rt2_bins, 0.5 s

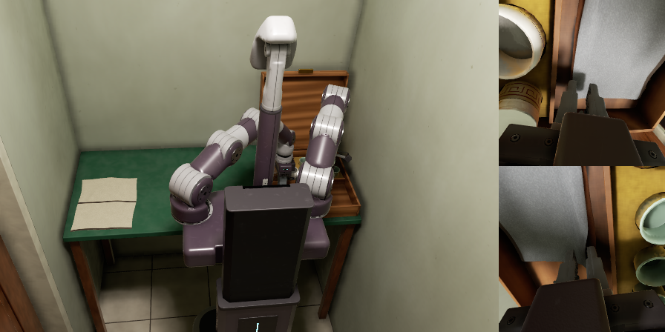R 385 -353 45, -20 0 -98, 98 0 -20, 16. L 386 -181 46, -21 0 -98, -98 0 21, 16. Base. Camera -942 195 1350, 74 -13 -66, -12 -99 6

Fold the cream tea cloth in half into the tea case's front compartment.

0 125 131 164 128 112 128 180 124 131 165 126 110 128 178 128 128 128
